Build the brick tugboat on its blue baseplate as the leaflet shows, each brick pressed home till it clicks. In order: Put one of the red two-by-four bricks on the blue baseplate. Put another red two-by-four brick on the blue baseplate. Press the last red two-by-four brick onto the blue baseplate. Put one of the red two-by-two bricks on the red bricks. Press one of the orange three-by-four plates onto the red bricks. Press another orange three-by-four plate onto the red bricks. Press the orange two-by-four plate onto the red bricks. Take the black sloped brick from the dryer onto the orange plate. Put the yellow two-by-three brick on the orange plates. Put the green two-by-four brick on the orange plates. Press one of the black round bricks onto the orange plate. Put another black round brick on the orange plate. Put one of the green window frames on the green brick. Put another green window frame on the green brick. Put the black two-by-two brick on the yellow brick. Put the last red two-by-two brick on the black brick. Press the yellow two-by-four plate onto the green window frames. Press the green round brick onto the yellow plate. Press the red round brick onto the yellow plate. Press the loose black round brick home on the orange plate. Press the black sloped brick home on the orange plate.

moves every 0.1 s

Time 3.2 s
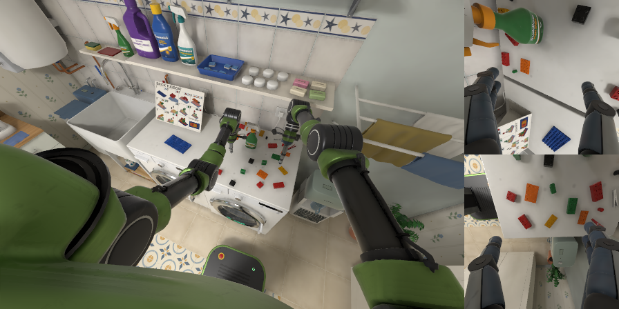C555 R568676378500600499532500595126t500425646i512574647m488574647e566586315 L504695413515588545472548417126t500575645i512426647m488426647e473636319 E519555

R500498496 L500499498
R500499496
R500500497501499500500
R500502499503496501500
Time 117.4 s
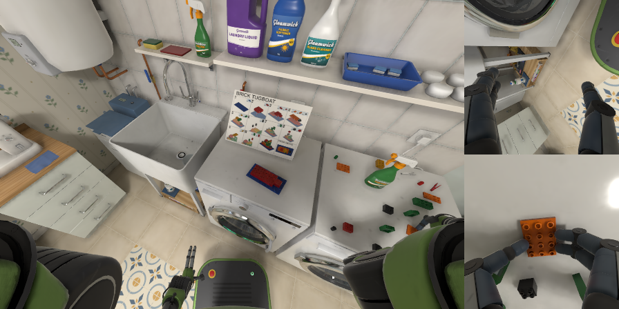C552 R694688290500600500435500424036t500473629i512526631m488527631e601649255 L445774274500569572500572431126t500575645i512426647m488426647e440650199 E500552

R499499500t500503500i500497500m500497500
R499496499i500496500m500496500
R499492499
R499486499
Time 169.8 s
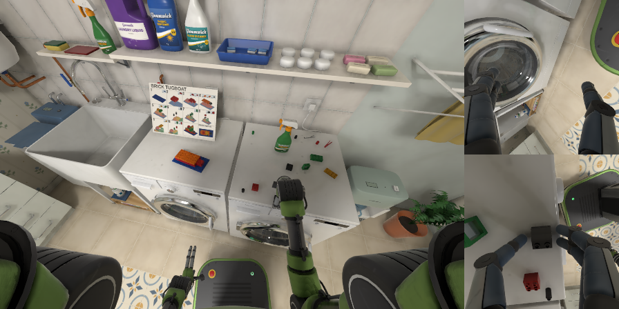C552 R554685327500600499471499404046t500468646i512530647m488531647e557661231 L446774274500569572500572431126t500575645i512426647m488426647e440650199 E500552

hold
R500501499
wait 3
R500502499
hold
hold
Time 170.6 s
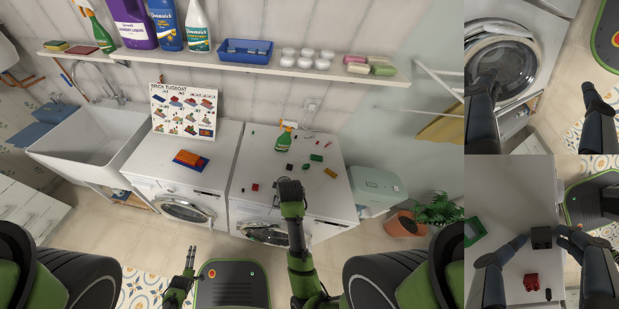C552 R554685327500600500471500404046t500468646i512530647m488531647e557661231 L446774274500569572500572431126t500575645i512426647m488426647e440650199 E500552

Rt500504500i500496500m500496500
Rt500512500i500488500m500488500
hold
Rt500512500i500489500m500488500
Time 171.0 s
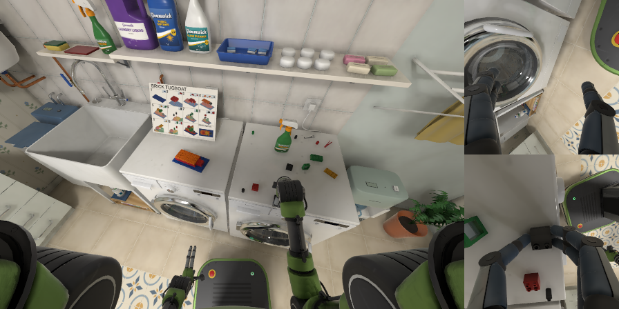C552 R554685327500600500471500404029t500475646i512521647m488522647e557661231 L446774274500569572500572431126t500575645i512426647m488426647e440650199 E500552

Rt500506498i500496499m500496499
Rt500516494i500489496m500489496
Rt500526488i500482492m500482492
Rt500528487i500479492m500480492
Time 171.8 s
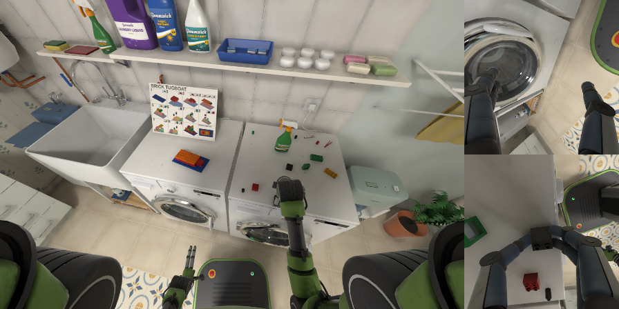C552 R554684327500600499471499404025t500478644i512520646m488521646e557661231 L446774274500569572500572431126t500575645i512426647m488426647e440650199 E500552

R500480500
R500474500
R500472500
R500479500
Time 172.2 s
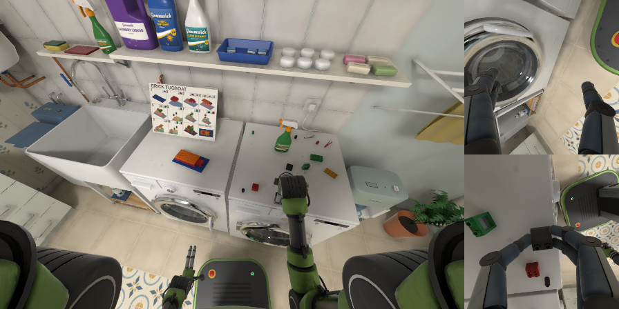C552 R554676327500600500471499404025t500478644i512520646m488521646e557661234 L446774274500569572500572431126t500575645i512426647m488426647e440650199 E500552

hold
R500497499
hold
hold
R485496508
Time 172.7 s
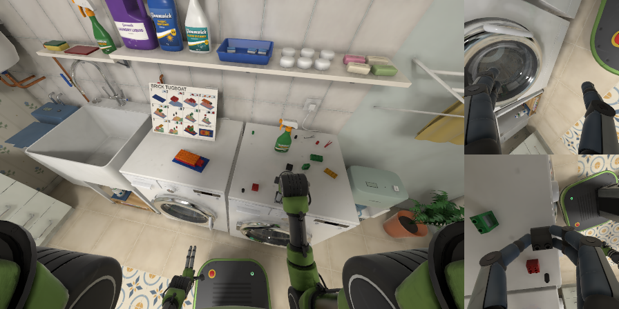C552 R554674327500600499471499404025t500478644i512520646m488521646e557661236 L446774274500569572500572431126t500575645i512426647m488426647e440650199 E500552

R468493517500501500500
R449492528
R438493534500502500500
R430494537499503500500
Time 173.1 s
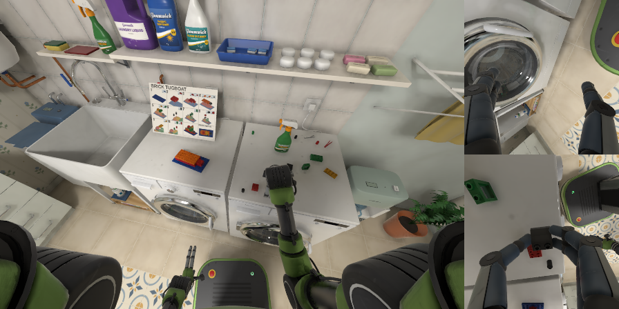C552 R540672334500600499470499405025t500478644i512520646m488521646e555662248 L446774274500569572500572431126t500575645i512426647m488426647e440650199 E500552

R427494538
R426494539499503501500
R426494539500504501500t500525489m500478491
R426494539500504501500
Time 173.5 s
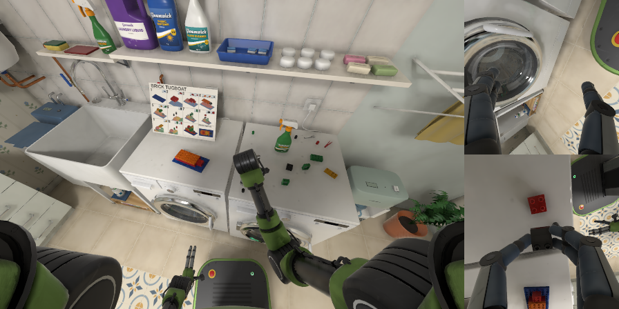C552 R516671348500600498466498406025t500478644i512520646m488521646e544658266 L446774274500570572500572430126t500575645i512426647m488426647e440650199 E500552

R426494539500504501500
R426494539500504501500
R427493539500504501500
R427493539500504501500
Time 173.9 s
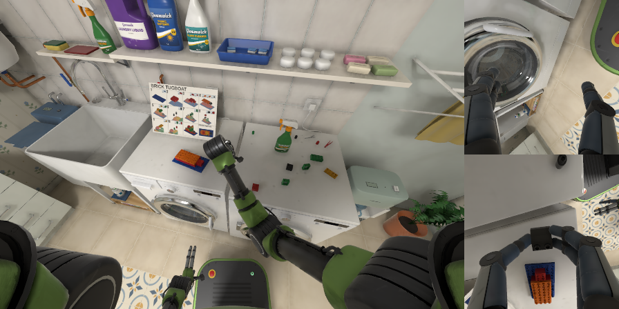C552 R490669361500600497461497408025t500478644i512520646m488521646e529648282 L446774273500570572500572430126t500575645i512426647m488426647e440650199 E500552

R428494539500503501500
R431498536500503501500
R438502533
R453512525
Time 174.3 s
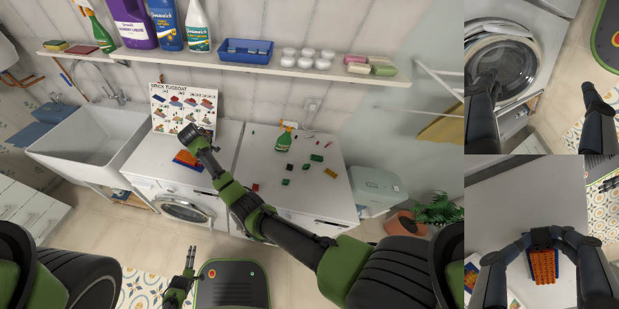C552 R466668374500600496458496409025t500478644i512520646m488521646e513632296 L446774273500570572500572430126t500575645i512426647m488426647e441650199 E500552

R468520517501501502500
R484519509
hold
hold
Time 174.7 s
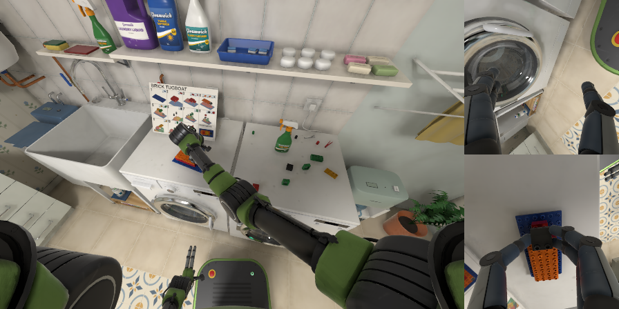C552 R458674378499600496457496410025t500478644i512520646m488521646e507624300 L446774273500570572500572430126t500575645i512426647m488426647e441650199 E500552

hold
R501500499500500500500
hold
hold
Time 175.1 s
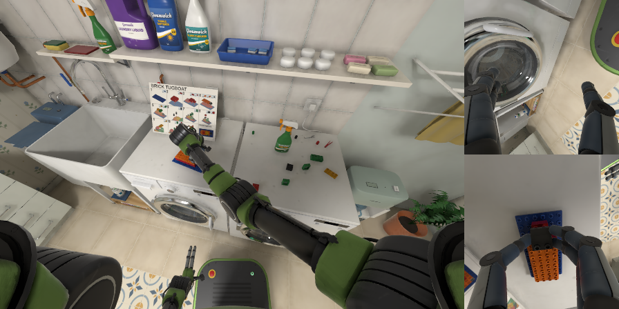C552 R457674379499600496457496410025t500478644i512520646m488521646e507624300 L446774273500570572500572430126t500575645i512426647m488426647e440650199 E500552

hold
hold
Rt500525490i500477490
R502499500
R502498500
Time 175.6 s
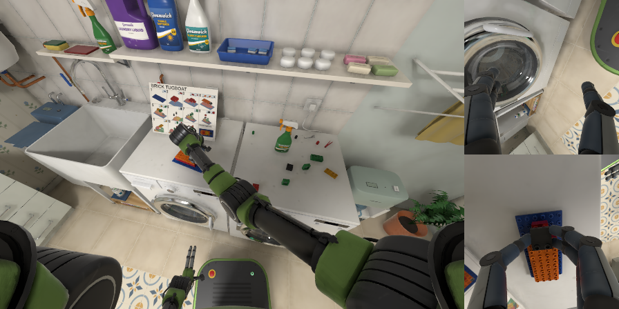C552 R457674379499600496457496410025t500478644i512520646m488521646e507624300 L446774273500570572500572430126t500575645i512426647m488426647e440650199 E500552

hold
hold
hold
R500506499
R499512499
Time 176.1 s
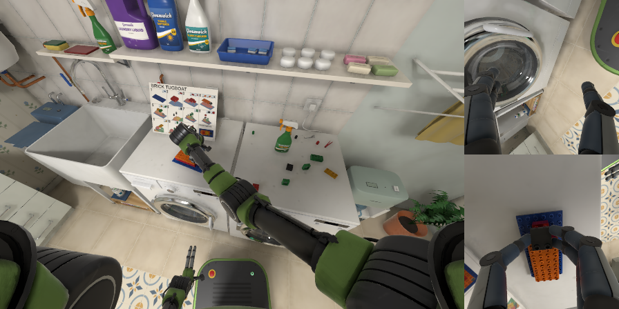C552 R458674379499600496457496410025t500478644i512520646m488521646e507624300 L446774273500570572500572430126t500575645i512426647m488426647e441650199 E500552

R499512499
hold
hold
hold
R501500499501499501500
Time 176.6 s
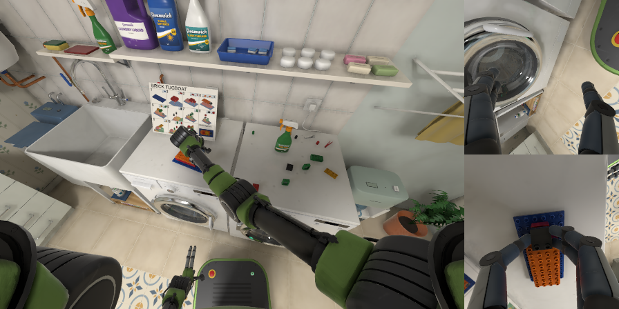C552 R457677379499600496457496410025t500478644i512520646m488521646e507624300 L446774273500570572500572430126t500575645i512426647m488426647e441650199 E500552

hold
R501502500
R501502500
R501504499
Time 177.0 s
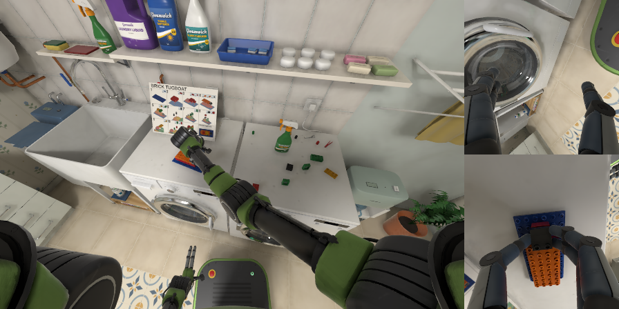C552 R457678379498600497458496409025t500478644i512520646m488521646e507625299 L446774273500570572500572430126t500575645i512426647m488426647e440650199 E500552

R501505499
R501507499
R501510499
R501513499
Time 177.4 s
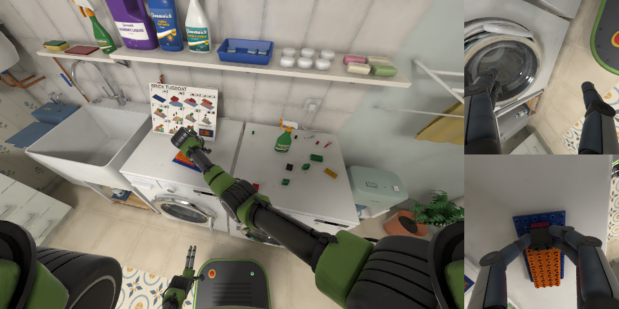C552 R457679380498600497458497409025t500478644i512520646m488520646e507624300 L446774274500569572500572431126t500575645i512426647m488426647e440650199 E500552

R501515499
hold
Rt500527488i500479492m500479493
R501510498
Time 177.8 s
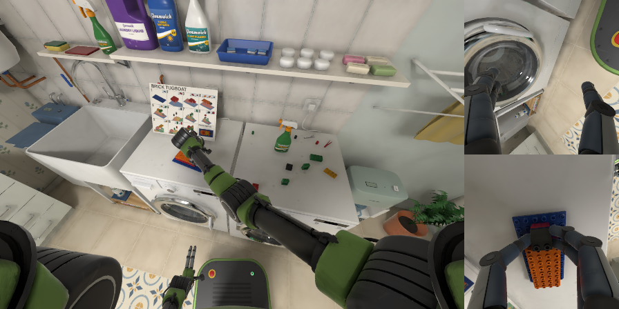C552 R456679380497600498458497409025t500478644i512520646m488520645e507624301 L446774274500569572500572431126t500575645i512426647m488426647e440651200 E500552

R501507498
R501504498
R501502498
R501502498
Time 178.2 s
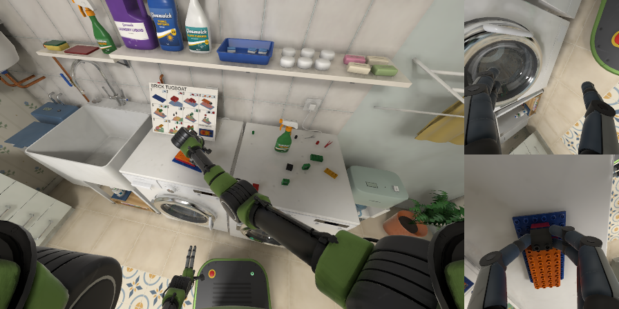C552 R457679379498600497458496409025t500478644i512520646m488520645e507624300 L446774274500570572500572430126t500575645i512426647m488426647e440650199 E500552

hold
R501502498
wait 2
R501506498
R501509498
R501513498
R501516498
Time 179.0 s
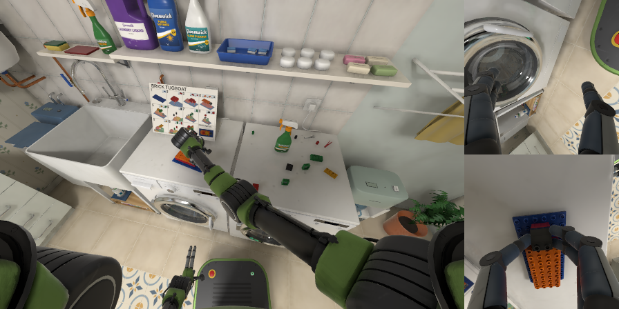C552 R457679380497600497458497409025t500478644i512520646m488521645e507624300 L446774274500569572500572431126t500575645i512426647m488426647e440650199 E500552

R501517498
R501516498
R501512498
R501509498
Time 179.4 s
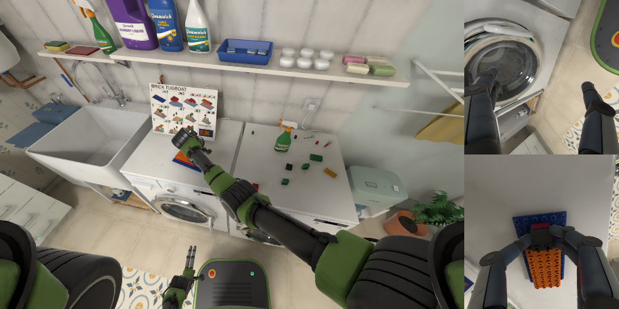C552 R456680381497600498459497409025t500478644i512520646m488521645e507624301 L446774274500569572500572431126t500575645i512426647m488426647e440651200 E500552

R501505498
R501502498
R501501498
hold
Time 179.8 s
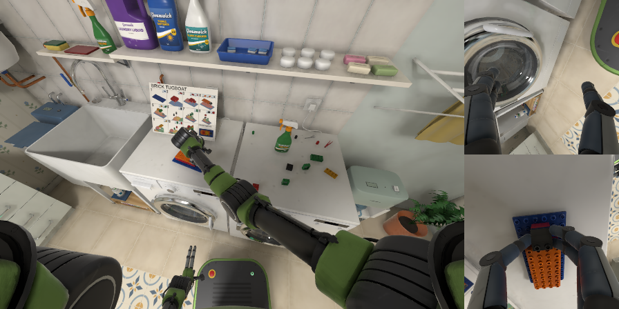C552 R457679380498600497458496409025t500478644i512520646m488521645e507624300 L446774274500570572500572430126t500575645i512426647m488426647e440650199 E500552

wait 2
R501501498t500514495i500489496m500489497
R501500498t500501500i500499500m500499500
R501499498t500499500i500501500m500501500
R501498498t500498500i500503500m500503500
R501496498t500497500i500504500m500504500
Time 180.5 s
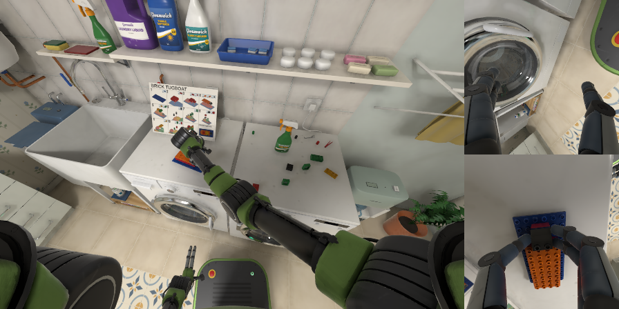C552 R457679379498600497458496409030t500476644i512523646m488523646e507625299 L446774273500570572500572430126t500575645i512426647m488426647e440650199 E500552

R501491498t500494500i500507500m500506500
R505481493t500493500m500506500
R510473487t500496501m500504501
R517473477t500498501
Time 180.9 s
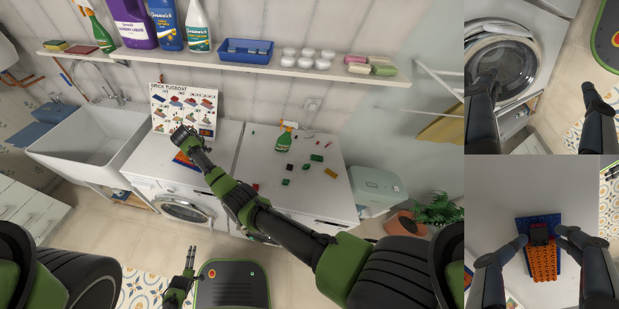C552 R459673377498600497458497409043t500469645i512529647m488529646e508627298 L446774273500570572500572430126t500575645i512426647m488426647e441650198 E500552

R523478469
R525485466
R523490469
R515494479
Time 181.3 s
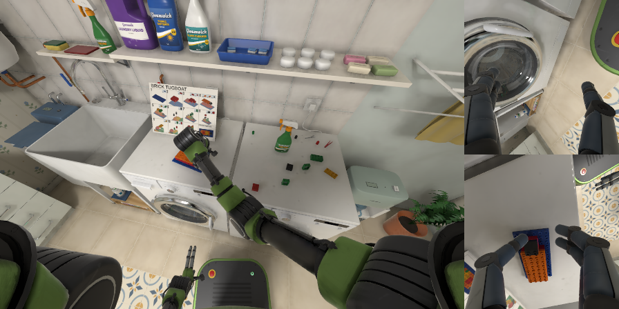C552 R466667366498600498458497409043t500469646i512530647m488529647e514637291 L446774273500570572500572430126t500575645i512426647m488426647e440650199 E500552

hold
R503499496
hold
hold
hold
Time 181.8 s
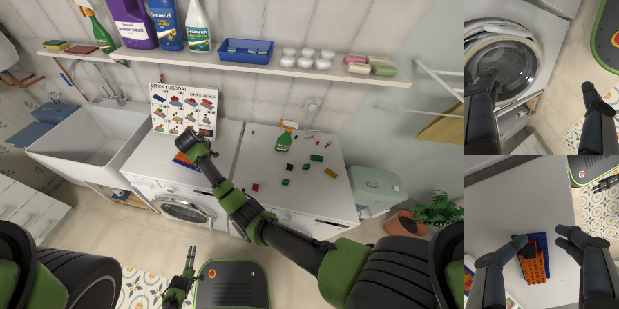C552 R467667365498600497458496409043t500469646i512530647m488529647e515638289 L446774273500570572500572430126t500575645i512426647m488426647e441650199 E500552

B499499506
B498496516
Rm500501500 B496493528
B495490538
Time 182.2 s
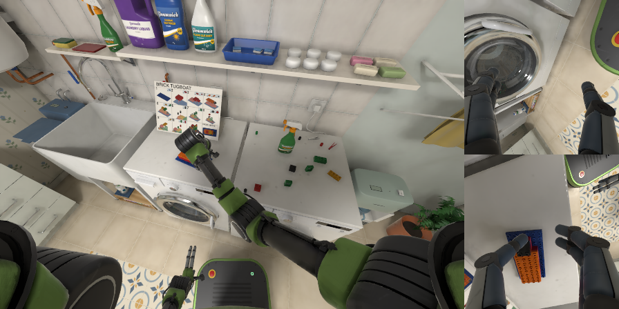C552 R468667365498600497458496409043t500469646i512530647m488529647e516638289 L446774273500570572500572430126t500575645i512426647m488426647e441650198 E500552

B494487549
B493484559
B492483567
B491481573
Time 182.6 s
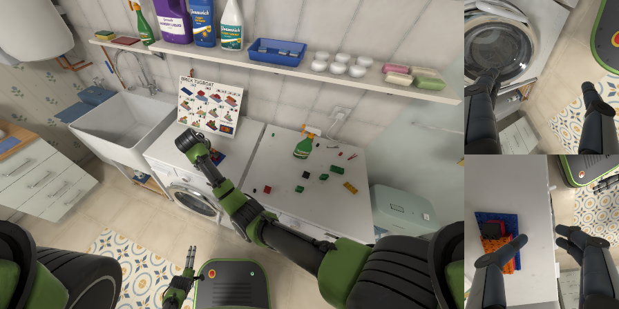C552 R468667365498600497458496409044t500469646i512530647m488530647e515638289 L446774273500570572500572430126t500575645i512426647m488426647e440650199 E500552

B491480578
B490479582
B490479583
B490478583
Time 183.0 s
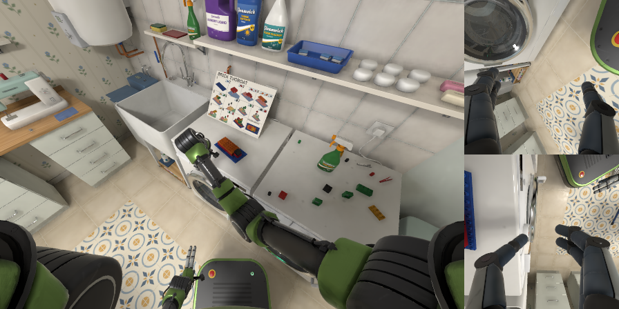C552 R467667365498600497458496409044t500469646i512530647m488530647e515638289 L446774273500570572500572430126t500575645i512426647m488426647e441650199 E500552

B491479581
B491480578
B491482572
B492483565
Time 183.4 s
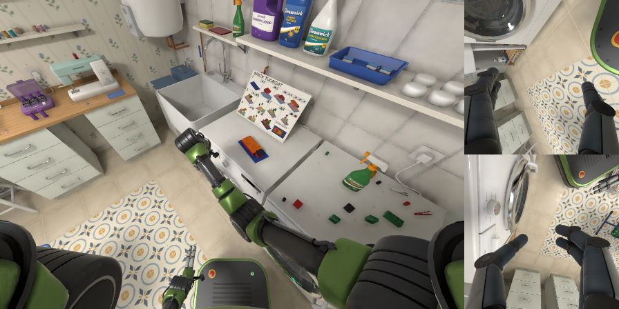C552 R467667365498600497458496409044t500469646i512530647m488530647e514638289 L446774274500570572500572430126t500575645i512426647m488426647e442650197 E500552

B493485556
B494488547
B495491537
B497494525
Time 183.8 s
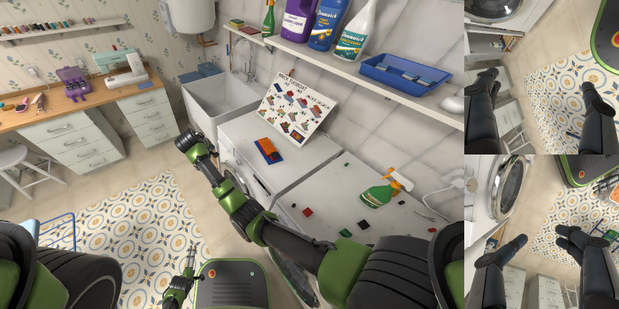C552 R467667365498600497458496409044t500469646i512530647m488530647e515638290 L446774274500569572500572431126t500575645i512426647m488426647e440650199 E500552

B498497513
hold
hold
hold
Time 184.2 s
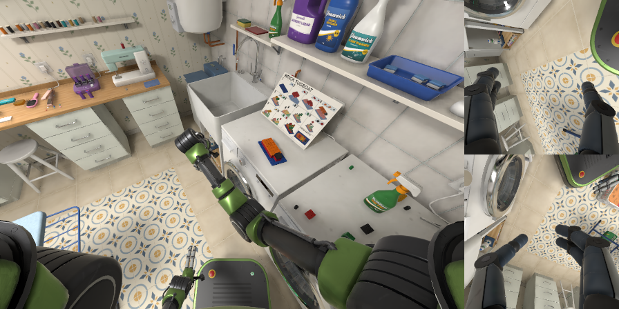C552 R467667365498600497458496409044t500469646i512530647m488530647e515638289 L446774273500570572500572430126t500575645i512426647m488426647e440650199 E500552

hold
R503497499
R513487498500501500500
R527477498500504500500
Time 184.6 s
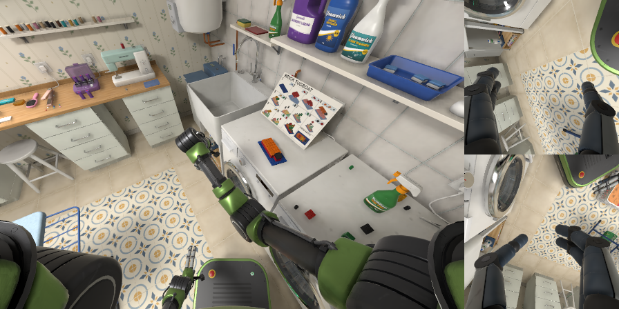C552 R469665365498600497458496410044t500469646i512530647m488530647e516639289 L446774273500570572500572430126t500575645i512426647m488426647e441650199 E500552

R549477498500514500500
R567485497501526500500
R581494496505534501500
R585499496511537502500
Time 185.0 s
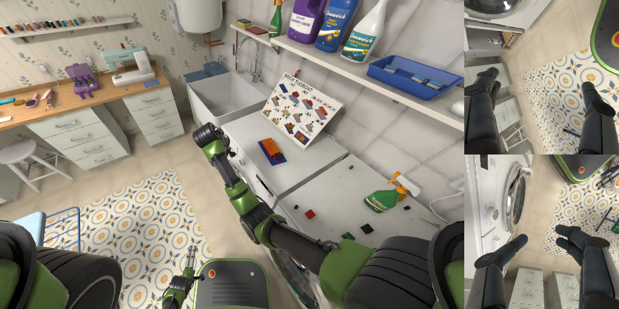C552 R491660364496600501434498425044t500469646i512530647m488530647e523643288 L446774273500570572500572430126t500575645i512426647m488426647e440650199 E500552

R587502495517538503500
R587503494520538503500
R587503494522539504500
R587503494523539505500
